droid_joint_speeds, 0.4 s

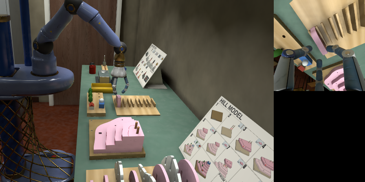R joints 44 38 32 105 -36 45 68, 489 -175 101, -1 -9 -100, 50 -86 7, 45, tips 0 -31 146, 26 15 146, -27 15 146. Torso joints 595. Base. Camera 294 -1454 617, 22 90 -36, 98 -20 9

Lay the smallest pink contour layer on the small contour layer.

[-0.10, 0.16, -0.15, 0.00, -0.12, -0.19, 0.09, 0.79, 0.000, 0.025, 0.000, -0.024, -0.013, -0.001, 0.024, -0.013, -0.001, 0.000, 0.000, 0.000, 0.000]
